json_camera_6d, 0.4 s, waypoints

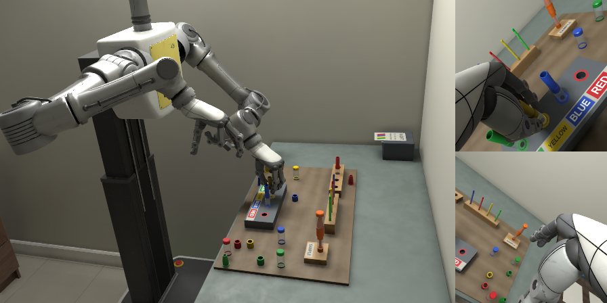R -28 -4 1133, 10 90 42, 96 4 -29, 104, tips 9 -10 133, 26 112 135, 7 113 135, -11 43 71. L 142 119 1431, 12 91 40, -80 -15 58, 10, tips 16 -36 134, 26 -63 136, 7 -61 136, -11 -47 61. Camera 793, -10 -90 -42
{"right": {"position": [-0.028, -0.004, 1.133], "rotation": [0.279, -0.431, 0.858, 0.955, 0.035, -0.293], "gripper": 0.104, "thumb": [0.009, -0.010, 0.133], "index": [0.026, 0.112, 0.135], "middle": [0.007, 0.113, 0.135], "ring": [-0.011, 0.043, 0.071]}, "left": {"position": [0.142, 0.119, 1.431], "rotation": [-0.587, 0.390, -0.709, -0.801, -0.152, 0.580], "gripper": 0.010, "thumb": [0.016, -0.036, 0.134], "index": [0.026, -0.063, 0.136], "middle": [0.007, -0.061, 0.136], "ring": [-0.011, -0.047, 0.061]}}

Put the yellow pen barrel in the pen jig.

{"right": {"position": [-0.028, -0.004, 1.133], "rotation": [0.280, -0.429, 0.859, 0.955, 0.035, -0.294], "gripper": 0.104, "thumb": [0.009, -0.010, 0.133], "index": [0.026, 0.112, 0.135], "middle": [0.007, 0.113, 0.135], "ring": [-0.012, 0.044, 0.072]}, "left": {"position": [0.141, 0.111, 1.427], "rotation": [-0.587, 0.390, -0.709, -0.801, -0.152, 0.579], "gripper": 0.023, "thumb": [0.015, -0.029, 0.134], "index": [0.026, -0.071, 0.136], "middle": [0.007, -0.071, 0.136], "ring": [-0.011, -0.045, 0.064]}}
